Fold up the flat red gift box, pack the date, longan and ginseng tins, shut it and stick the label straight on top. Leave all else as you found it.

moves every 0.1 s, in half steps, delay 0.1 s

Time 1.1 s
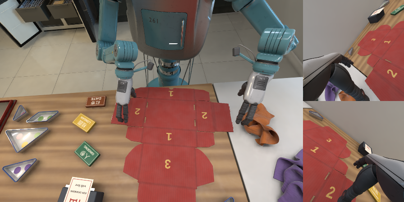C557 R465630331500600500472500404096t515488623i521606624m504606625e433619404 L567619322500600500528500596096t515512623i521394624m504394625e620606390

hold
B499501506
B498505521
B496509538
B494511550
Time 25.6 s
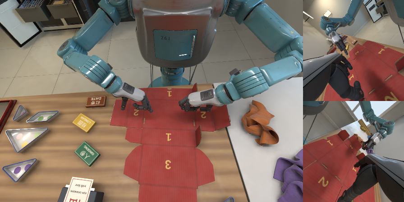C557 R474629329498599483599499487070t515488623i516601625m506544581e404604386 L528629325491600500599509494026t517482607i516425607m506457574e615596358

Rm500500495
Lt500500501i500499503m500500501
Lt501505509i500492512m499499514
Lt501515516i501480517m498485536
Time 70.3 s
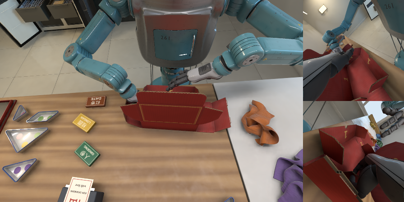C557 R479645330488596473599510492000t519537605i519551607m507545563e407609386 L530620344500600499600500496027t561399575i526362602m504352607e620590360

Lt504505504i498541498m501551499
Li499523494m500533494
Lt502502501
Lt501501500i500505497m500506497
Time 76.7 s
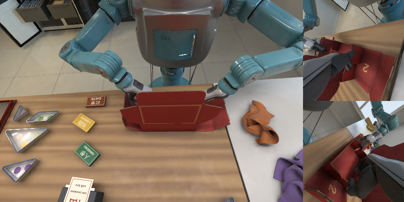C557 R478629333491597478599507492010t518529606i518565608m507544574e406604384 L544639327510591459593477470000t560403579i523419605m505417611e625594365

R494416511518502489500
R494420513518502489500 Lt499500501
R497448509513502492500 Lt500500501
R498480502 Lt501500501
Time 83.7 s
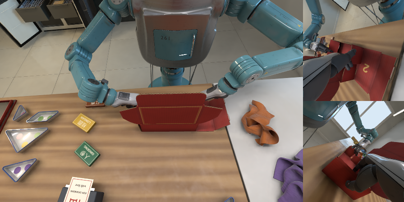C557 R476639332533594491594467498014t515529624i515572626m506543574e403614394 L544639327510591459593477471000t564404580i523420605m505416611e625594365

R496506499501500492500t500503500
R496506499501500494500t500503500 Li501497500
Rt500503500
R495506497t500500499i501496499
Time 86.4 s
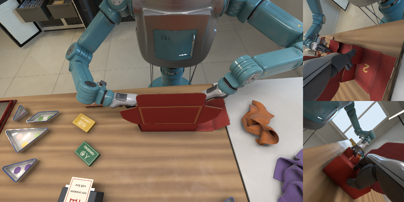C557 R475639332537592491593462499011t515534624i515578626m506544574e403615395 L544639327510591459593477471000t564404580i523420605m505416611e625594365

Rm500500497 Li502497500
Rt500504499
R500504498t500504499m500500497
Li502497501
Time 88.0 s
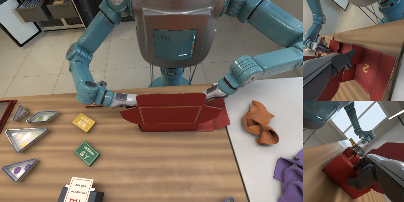C557 R475639332537592491593462498010t516535624i518576627m506544570e403616395 L544639327510591459593477471000t564404580i523420605m505416611e625594365

hold
hold
Rt499503501
Rt501511498i502495500 Lm499502501
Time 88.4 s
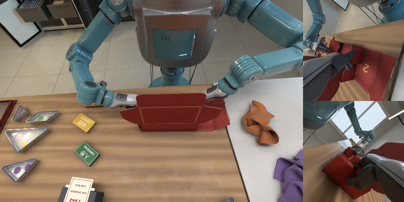C557 R475639332537592491593462498009t516535624i518575627m506544570e403616395 L544639327510591460593477471000t564404580i523420605m505416611e625594365

hold
hold
Ri501495500 Li502496501
Ri501495500
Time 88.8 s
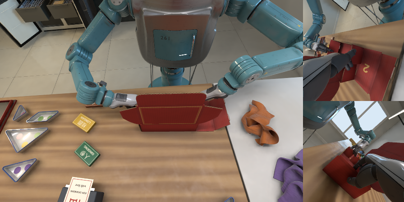C557 R475640332537592491593463498005t516539624i519575627m506544570e403616395 L544639327510591460593477471000t564404580i523420605m505416611e625594365

Lm499502501
hold
Li502496500
hold
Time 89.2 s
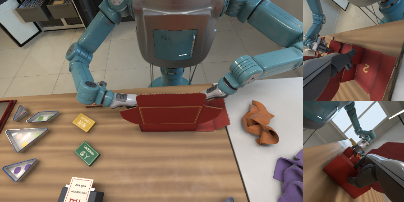C557 R475640332537593491593463498004t516539624i520574628m506544570e403616395 L544639327510591460593477470000t564404580i523420605m505416611e625594365

hold
Rt500502499i496486496m500500504
Rt501509497i497479494m500500501
Rt501515494i499475492m500500497
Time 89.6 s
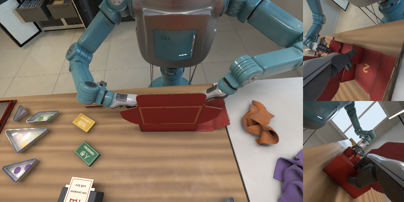C557 R475640332537592491593463498002t515539624i517568626m506544572e403616395 L544639327510591460593477470000t564404580i523420604m505416611e625594365

R502500500t502517493i501482494m500500497
Ri502483495m500500497
Rt502516494m500500497 Li501496502
Rt502515494 Lm500502500
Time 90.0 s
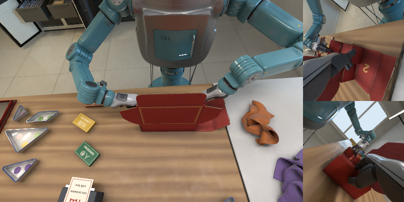C557 R476640333537593491593463499001t514539623i516567625m506544568e403616395 L544639327510591460593477470000t564404580i523420604m505416611e625594365

hold
Rt502517493m500500497
Li502497501
hold
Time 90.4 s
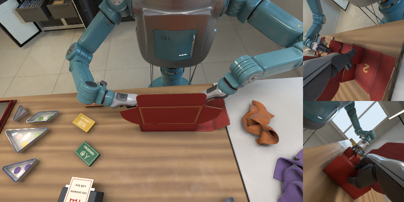C557 R476640333537593491593463498001t514539623i516567625m506544565e403616395 L544639327510591460593477471000t564404580i523419605m505416611e625594365

R502500500t501515494m500501499
Li502498501
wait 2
R502508500 Lm500501501
R500516498
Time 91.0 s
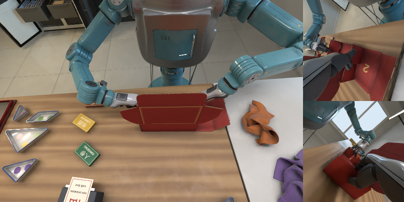C557 R476640333537593491593463498001t514539623i516567625m506545563e403616396 L544639327510591460593477471000t564404580i523420605m505416611e625594365

R500522498
R500528500
R502534500 Lm499501501
R504540499501498506500t503513495i502480494
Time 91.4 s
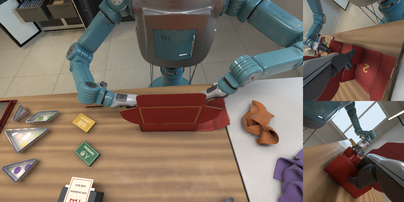C557 R475641333538592490592462499000t514542622i516568626m506545563e403616396 L544639327510591459593477471000t564404580i523420605m505416611e625594365

R506540499503498514500
R508538499504500520500
R508538499504500524500
R508540499505500526500
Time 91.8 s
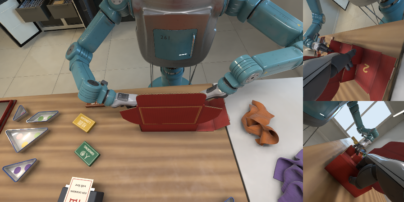C557 R475641333531595489595469499000t514542622i515566625m506546562e403615395 L544639327510591459593477471000t564404580i523421605m504416611e625594365

R510540498505500526500 Lm500501500
R510542498505500526500e509492480 Li501496502
R510542500505498526500
R508542501506498523500
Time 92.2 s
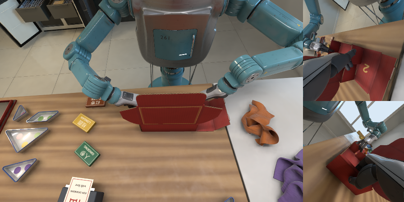C557 R475642332515598489599485498000t514542622i516560624m506545560e404612391 L544639327510591459593477471000t564404580i523420605m505416611e625594365

R508542501507500515500 Li502496501
Lm500500501
Li502496501
R502540500
R502540500505498505500t503514495i502491497
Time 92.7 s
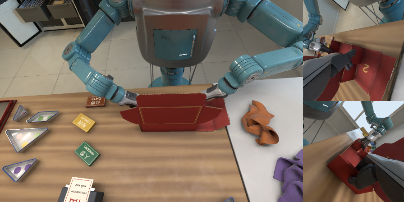C557 R476642332508599489600492498000t514540623i516558623m506545559e405610388 L544639327510591459593477471000t564404580i523420605m505416611e625594365

R504540501506498511500t502513496i501492498
R504540501505498515500t502512496i501493498
Lm501501500
R500538502505500507500i501494498
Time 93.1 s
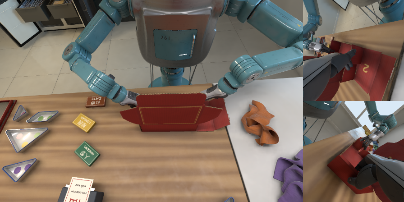C557 R476642332502599489600498499000t515538623i516557623m506545559e406609387 L544639327510591459593477471000t564404580i523419605m505416611e625594365

Rt502512496m500500504 Li502496500
Li502497500
Ri501495498 Lm500500501
R500538502
R500540502505498507500t502511497i501496499
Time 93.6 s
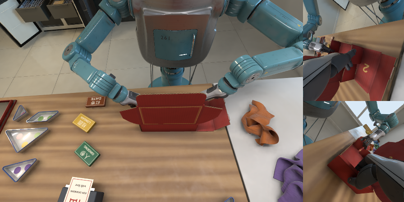C557 R476642332501599489600499498000t515538623i516557623m507545559e406609386 L544639327510591459593477471000t564404580i523419605m505417611e625594365

R500544502506498509500t502510497i501497499
R500542502505500507500
Rt501510497i500498500 Li502498501
hold
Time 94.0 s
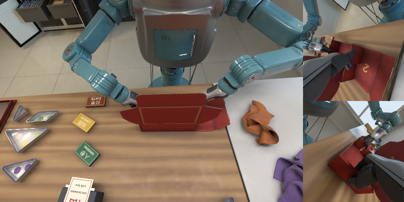C557 R476643332498599489600502499000t515537624i517557623m507545558e407609385 L544639327510591459593477471000t564404580i523419604m505416611e625594365

Li502498502m499500501
Rt501510497
Rt502512496i501497498
R498542502507500505500t503520492i502489495m500500506
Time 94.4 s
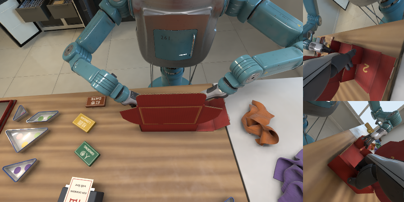C557 R476643332498599489600502498000t515537624i516557624m507545558e407609385 L544639327510591459593477471000t564404580i523420605m505416611e625594365

R498544502t504526489i503483492
R498544502505498505500t504526488m500500505 Li502496501
Rt504527488
Ri503484493 Lm500501501
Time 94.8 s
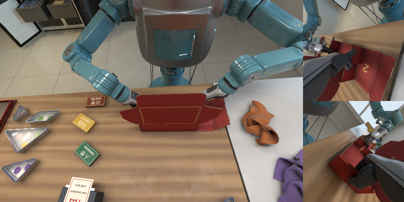C557 R477643332496599489600504498000t515538624i517556622m507545558e407608385 L544639327510591459593477471000t564404580i523421605m504416611e625594365

hold
Rt503524490i502486494 Li501495501
R496544503t502519493i500491497
Rt502516495i500494498 Lm501501500
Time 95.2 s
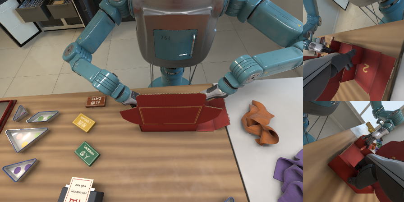C557 R477643332496599489600504499000t515538624i518556623m507545557e407608385 L544639327510591459593477471000t564404580i523420605m505416612e625594365

Rt501513496i500496499
Rt501512496i500498499
Rt501511497i500499500 Li502497501
Rt501510497
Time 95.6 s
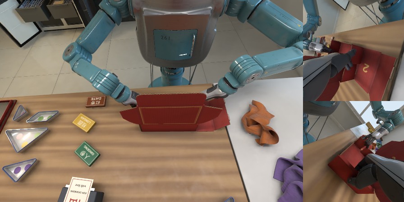C557 R477643332496599489600504499000t515537624i516557623m507545557e407608385 L544639327510591459593477471000t564404580i523419605m505416611e625594365

Rt501508498i500501501
R496534503506500501500t501507498i500502501
R494522503506500499500i500503500 Li502498501m500501501
R494510501505500495500t501506498i500502500m500500507
R494498501504500491500i499502500 Lm499501501
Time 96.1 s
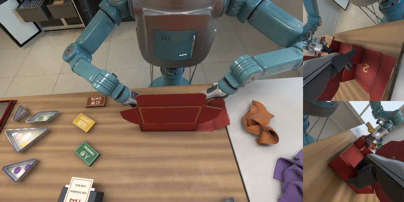C557 R476643332497599490600503499000t515537624i516559624m507545558e407608385 L544639327510591460593477471000t564404580i523419605m505416611e625594365

R496492501503500483500t501504499m500499506
R496488499502500475500m500500504 Li501498501
R496490499500500467500t500502500m500500503
R494496499499500464500
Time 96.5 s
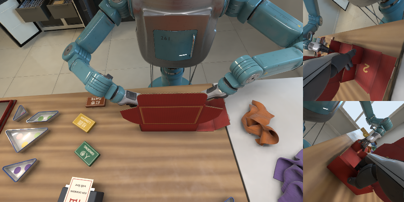C557 R476640333511599492599489499001t515538624i515564625m507544565e405610388 L544639327510591460593477471000t564404580i523420605m505416611e625594365

R493502497499500462500m500500502
R493502497499500464500
R496502499500502476500
hold
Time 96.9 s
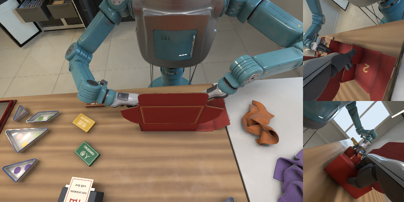C557 R476640333536593491593464499002t515537625i515564625m507544567e403615395 L544639327510591459593477471000t564405580i523420605m505416611e625594365

Rm500500501
hold
hold
Lm500501501
R500504498
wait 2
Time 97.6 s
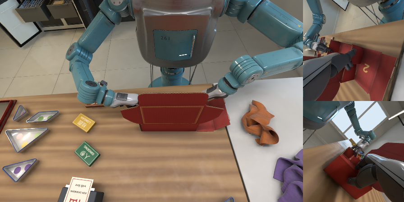C557 R476640333538592491593462498002t515537625i515564625m507544568e403616396 L544639327510591459593477471000t564405580i523420605m505416611e625594365

hold
R500502498t499504499i501495499
R500504498t500510497i502489497
R500510498t501515494i503484495m500500499
R500514498t501516494m500500497
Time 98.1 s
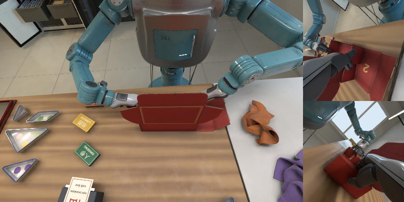C557 R476640333537592491593462498000t515538624i516562624m507544568e403616396 L544639327510591459593477471000t564405580i523420605m505416611e625594365

R500518500500498502500
R500520500501498504500i502488496m500500497
R502524500501500508500m500501498
R502530500502500512500
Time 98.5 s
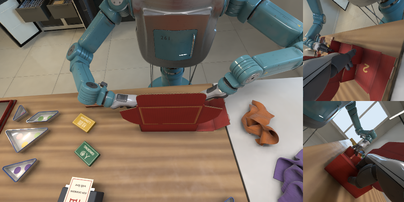C557 R475642333536593491593463499000t515540623i517560624m507545565e403616396 L544639327510591459593477471000t564405580i523420605m505416611e625594365

R502532500503500516500t502514495m500500498
R504534499503500516500e503494491
R504536499503498518500
R504538499505498517500
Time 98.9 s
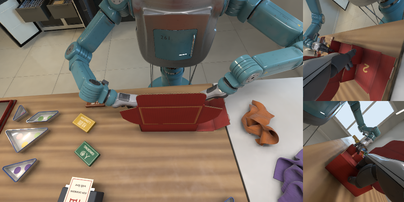C557 R475642332528595489596472499000t516541623i517560624m507546562e403614394 L544639327510591459593477471000t564405580i523420605m505416611e625594365

Lm501501500
hold
hold
hold
